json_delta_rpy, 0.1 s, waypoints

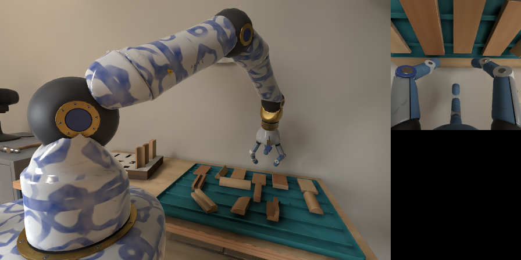R 674 -264 90, 40 2 -92, 43 88 21, 69, tips 0 -43 147, 36 21 147, -37 21 147. Base. Camera -145 -261 314, 93 35 -15, 35 -93 3

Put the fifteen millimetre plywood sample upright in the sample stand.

{"arm": {"position": {"x": 13.2, "y": -54.3, "z": -9.8}, "rotation": {"roll": -0.4, "pitch": -0.8, "yaw": -1.7}, "thumb": {"thumb_x": 0.0, "thumb_y": -0.1, "thumb_z": 0.0}, "index": {"index_x": 0.0, "index_y": 0.1, "index_z": -0.1}, "middle": {"middle_x": 0.1, "middle_y": -0.4, "middle_z": 0.4}}, "base": {"forward": 0.2, "left": -0.5, "turn_left": -0.1}}
